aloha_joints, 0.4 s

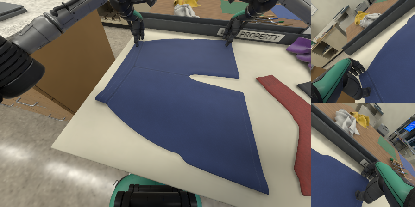R joints 108 39 -74 52 64 -65 25, 791 -354 802, 0 0 -100, 98 -20 0, 50, tips 15 15 124, 21 79 125, 4 79 125, -12 80 122, -28 82 109. L joints 109 18 -75 56 63 -66 27, 782 80 805, 0 0 -100, -98 21 0, 50, tips 15 -14 124, 21 -79 125, 4 -80 125, -12 -80 122, -28 -82 109. Torso joints 73. Base. Head 0 35. Camera 247 0 1070, 53 0 -85, 0 -100 0
[1.897, 0.319, -1.301, 0.977, 1.103, -1.153, 0.463, 0.52, 0.015, -0.014, 0.124, 0.021, -0.079, 0.125, 0.004, -0.080, 0.125, -0.012, -0.080, 0.122, -0.028, -0.082, 0.109, 1.892, 0.683, -1.283, 0.906, 1.112, -1.137, 0.444, 0.52, 0.015, 0.015, 0.124, 0.021, 0.079, 0.125, 0.004, 0.079, 0.125, -0.012, 0.080, 0.122, -0.028, 0.082, 0.109, 0.073, 0.000, 0.000, 0.000, 0.000, 0.619]

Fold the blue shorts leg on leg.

[1.886, 0.319, -1.303, 0.977, 1.098, -1.143, 0.464, 0.53, 0.015, -0.014, 0.124, 0.021, -0.079, 0.125, 0.004, -0.080, 0.125, -0.012, -0.080, 0.122, -0.027, -0.082, 0.109, 1.881, 0.686, -1.283, 0.911, 1.109, -1.128, 0.447, 0.52, 0.015, 0.014, 0.124, 0.021, 0.079, 0.125, 0.004, 0.079, 0.125, -0.012, 0.080, 0.122, -0.027, 0.082, 0.109, 0.073, 0.000, 0.000, 0.000, 0.000, 0.619]
